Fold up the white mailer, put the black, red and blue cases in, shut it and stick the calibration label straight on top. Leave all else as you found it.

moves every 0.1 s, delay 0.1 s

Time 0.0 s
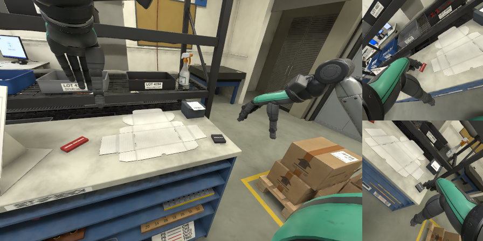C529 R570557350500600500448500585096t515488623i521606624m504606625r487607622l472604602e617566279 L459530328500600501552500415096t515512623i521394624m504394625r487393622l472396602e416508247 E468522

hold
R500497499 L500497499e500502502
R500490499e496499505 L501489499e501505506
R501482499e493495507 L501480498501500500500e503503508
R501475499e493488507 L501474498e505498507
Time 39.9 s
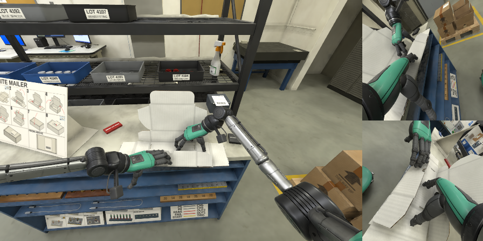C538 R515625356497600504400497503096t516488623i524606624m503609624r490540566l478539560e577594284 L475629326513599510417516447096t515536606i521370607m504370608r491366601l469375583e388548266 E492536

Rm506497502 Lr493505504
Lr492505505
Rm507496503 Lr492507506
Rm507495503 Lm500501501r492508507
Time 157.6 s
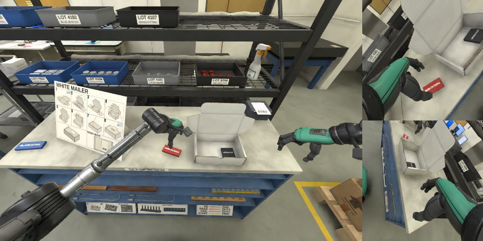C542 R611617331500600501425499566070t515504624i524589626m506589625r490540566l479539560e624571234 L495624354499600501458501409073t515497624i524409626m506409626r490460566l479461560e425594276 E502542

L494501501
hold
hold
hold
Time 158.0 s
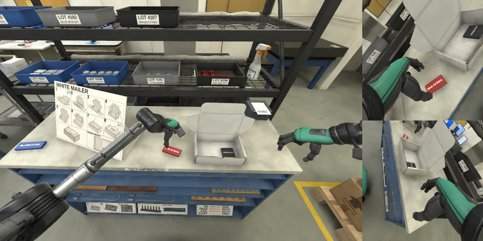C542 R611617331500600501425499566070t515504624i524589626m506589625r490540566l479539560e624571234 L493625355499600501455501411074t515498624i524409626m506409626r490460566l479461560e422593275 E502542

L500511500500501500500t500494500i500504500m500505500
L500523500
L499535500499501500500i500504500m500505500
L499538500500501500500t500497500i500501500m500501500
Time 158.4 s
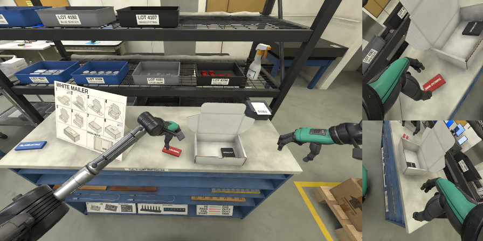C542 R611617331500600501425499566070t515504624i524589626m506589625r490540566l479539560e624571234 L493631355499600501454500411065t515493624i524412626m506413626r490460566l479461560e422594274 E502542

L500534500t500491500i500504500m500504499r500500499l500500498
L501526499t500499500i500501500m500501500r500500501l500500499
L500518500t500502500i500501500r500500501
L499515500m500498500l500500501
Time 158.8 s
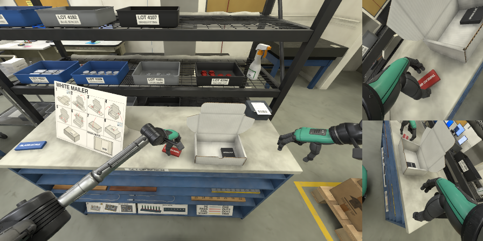C542 R611617331500600501425499566070t515504624i524589626m506589625r490540566l479539560e624571234 L493643355499600501453500412058t515488624i524415626m506416625r490460566l479461559e423597271 E502542

L499509500
hold
Lt500501500
hold
Li500499500
Lt500494500i500505500m500505500
Lt500488500i500511500m500511500
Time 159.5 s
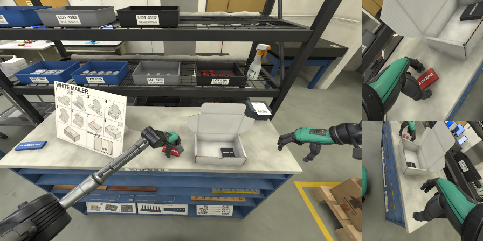C542 R611617331500600501425499566070t515504624i524589626m506589625r490540566l479539560e624571234 L493646355499600501453501412061t515491624i524415626m506414625r490460566l478461560e424597271 E502542

Lt500488500i500512500m500512500
Lt500489500i500512500m500512500
L500502500t500492500i500506500m500505500
Lt500502500i500501500m500504500
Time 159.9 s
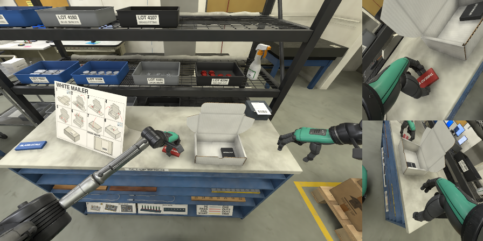C542 R611617331500600501425499566070t515504624i524589626m506589625r490540566l479539560e624571234 L493646355499600501453501412039t515481624i524427626m506427625r490460566l478461560e424597271 E502542

Lt501487497i499508498m500505498r500500498l500500499
Lt503472492i498515496m500512496r500500497l501500497
Lt504462487i498519495m500515494
Lt504465488i498518495r500500497l501499497
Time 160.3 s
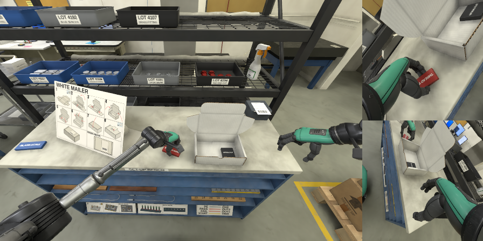C542 R611617331500600501425499566070t515504624i524589626m506589625r490540566l479539560e624571234 L493646355499600501453501412035t514480624i524429625m506430625r490460565l479461558e424597271 E502542

Li498520495m499517494r500500497
Lt504468490i498518495m499516494r500500497l500500498
Lt503471492i498517496m499514495r500500497l500500498
Lt503475493i498515496m499512496l500500498
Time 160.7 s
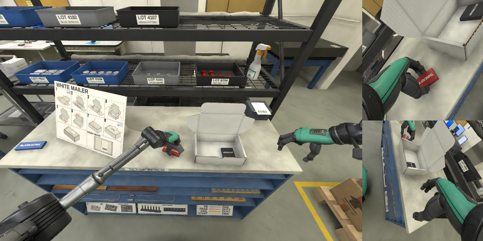C542 R611617331500600501425499566070t515504624i524589626m506589625r490540566l479539560e624571234 L493646355499600501453501412034t515479624i524429625m506430625r490460562l479460555e424597271 E502542

Lt503478495i498513497m499511497r500499497l500499498
L499500499t502481496i499511498m500509498l500499498
L499489499t502482496r500499498
L499475499t502482496m500508497r500499498l500499499
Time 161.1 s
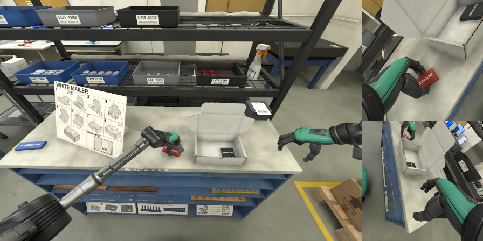C542 R611617331500600501425499566070t515504624i524589626m506589625r490540566l479539560e624571234 L493646355499600501453501412035t514480624i524429626m506430625r490459558l478459552e424597271 E502542

L500458501t502482496i499510498l500499499
L503451500t502483496r500499499e495489513
L516454499500497500500t502481496r500498499
L530465497499494500500
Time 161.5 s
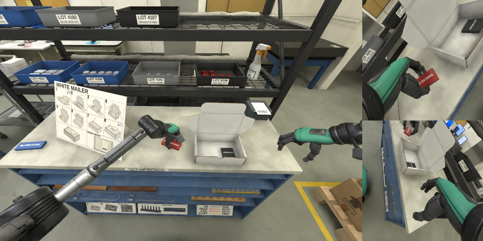C542 R611617331500600501425499566070t515504624i524589626m506589625r490540566l479539560e624571234 L493630355499600501454501411035t514480624i524429626m506430625r490458556l478458551e422595273 E502542

L545481496499492500500t503478495i498512497m500509497
L552493497500490500500
L556500497500489500500
L556501496500489500500
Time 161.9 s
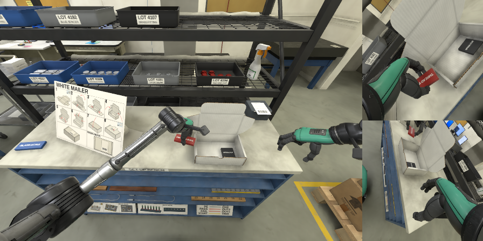C542 R611617331500600501425500566070t515504624i524589626m506589625r490540566l479539560e624571234 L511623353499600501465500406035t515480624i524429626m507430625r490457556l478458551e434595279 E502542

L556501496501489500500
L553501496501489500500e546489511
L546501496501491500500e534482516
L535500497500493500500e523480517
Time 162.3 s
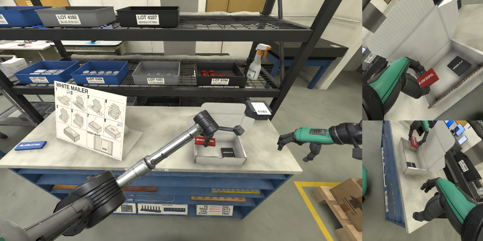C542 R611617331500600501425500566070t515504624i524589626m506589625r490540566l479539560e624571234 L531624352499600500478500402035t515480624i524429626m507430625r490457556l478458551e455593283 E502542

L520500499e513486510
hold
hold
hold
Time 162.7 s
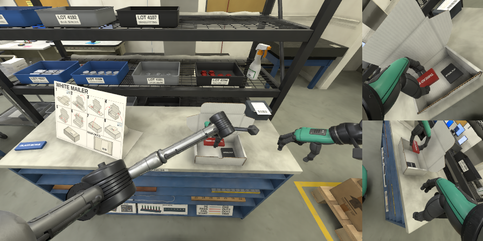C542 R611617331500600501425499566070t515504624i524589626m506589625r490540566l479539560e624571234 L540624351499600500484500401035t515480624i524429626m507430625r490457556l478458551e461587287 E502542

hold
L500513503e496497504
L501526505e495493508
L500538505500501500500e495492508
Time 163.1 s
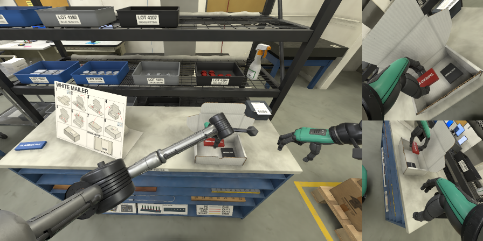C542 R611617331500600501425499566070t515504624i524589626m506589625r490540566l479539560e624571234 L540627352499600500484500401035t515480624i524429626m507430625r490457556l478458551e461587288 E502542

L500539503e497493506
L499533501e498493506
L499522500e499494505
L500514500e500495504
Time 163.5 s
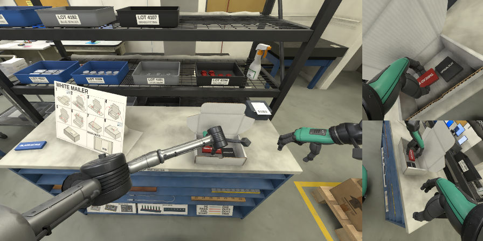C542 R611617331500600501425500566070t515504624i524589626m506589625r490540566l479539560e624571234 L540641353499600501483500401035t515480624i524429626m507430625r490457556l478458551e460584290 E502542

L500512500e501497502
Le501498501
L500502500
hold
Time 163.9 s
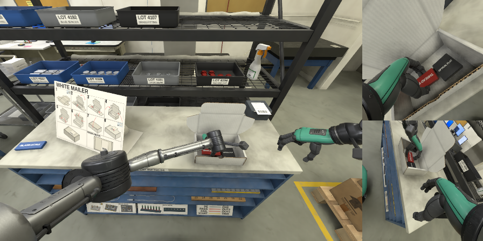C542 R611617331500600501425499566070t515504624i524589626m506589625r490540566l479539560e624571234 L540645353500600501483501401035t515480624i524430626m507431625r490457556l478458551e460582292 E502542

hold
Lt502483497i499509498m499508498
Lt501494499i500503499m500503499
Lt500501500i500499500m500499500e499496503
Lt500501500i500499500m500498500
Lt500501500i500498500m500498500
Lt500502500i500497500m500498500
